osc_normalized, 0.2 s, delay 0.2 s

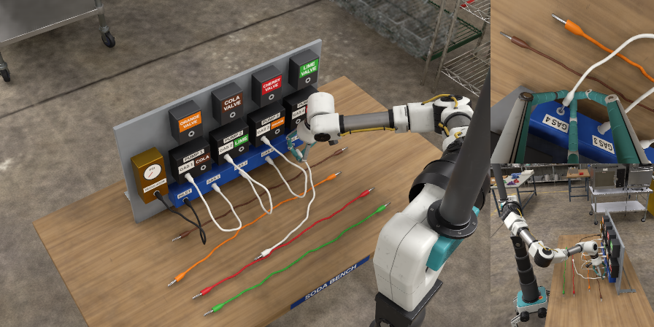R 614 -391 57, 30 -8 -95, 26 97 0, 6, tips 0 -15 199, 5 4 197, -4 5 196. Base. Camera -214 737 1492, 47 -50 -73, -73 -68 -1

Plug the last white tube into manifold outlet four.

[0.002, -0.002, 0.003, 0.000, 0.000, 0.000, 0.76, 0.000, 0.017, -0.007, -0.051, 0.034, -0.018, 0.013, -0.022, -0.013, 0.000, 0.000, 0.000]
